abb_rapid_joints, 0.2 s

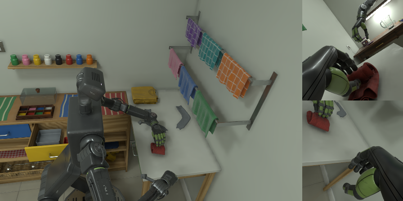R joints 51 80 -73 118 85 -23 -14, 429 -250 266, 18 18 -97, 68 68 26, 34, tips 15 22 124, 22 71 125, 4 71 125, -13 72 122, -28 74 109. L joints 36 35 -50 70 137 -64 -99, 469 76 209, 1 -71 -70, -2 70 -71, 19, tips 15 -30 124, 21 -64 125, 4 -64 125, -13 -64 121, -28 -65 110. Torso joints 426. Base. Camera 68 -898 1383, 25 76 -60, 97 -24 10
T_ROB_R: MoveAbsJ [51.2,80.1,-72.6,118.2,85.1,-23.2,-13.9], vmax, fine, tool0;
T_ROB_R: g_MoveTo 33.9;
T_ROB_R: Set_thumb [14.9,22.3,124.4];
T_ROB_R: Set_index [21.5,70.9,125.4];
T_ROB_R: Set_middle [3.9,71.5,125.3];
T_ROB_R: Set_ring [-12.6,72.2,121.5];
T_ROB_R: Set_little [-27.6,73.9,109.3];
T_ROB_L: MoveAbsJ [36.4,34.9,-49.9,69.6,137.4,-64.2,-99.2], vmax, fine, tool0;
T_ROB_L: g_MoveTo 18.9;
T_ROB_L: Set_thumb [14.8,-30.1,124.2];
T_ROB_L: Set_index [21.2,-64.1,124.8];
T_ROB_L: Set_middle [3.8,-63.8,125.1];
T_ROB_L: Set_ring [-12.5,-63.5,121.3];
T_ROB_L: Set_little [-27.8,-65.3,109.6];
Set_torso [426.4];
Set_base [0.0,0.0,0.0];

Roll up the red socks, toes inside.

T_ROB_R: g_MoveTo 34.2;
T_ROB_R: Set_thumb [15.0,22.4,124.4];
T_ROB_R: Set_index [21.5,70.5,125.4];
T_ROB_R: Set_middle [3.9,70.9,125.3];
T_ROB_R: Set_ring [-12.6,72.3,121.5];
T_ROB_R: Set_little [-27.5,73.5,109.3];
T_ROB_L: MoveAbsJ [37.1,35.5,-50.6,70.2,136.4,-63.6,-97.9], vmax, fine, tool0;
T_ROB_L: g_MoveTo 22.3;
T_ROB_L: Set_thumb [14.9,-28.0,124.3];
T_ROB_L: Set_index [21.2,-65.6,124.9];
T_ROB_L: Set_middle [3.8,-65.8,124.9];
T_ROB_L: Set_ring [-12.7,-65.3,121.2];
T_ROB_L: Set_little [-27.8,-67.7,109.6];
Set_base [0.1,0.0,0.0];
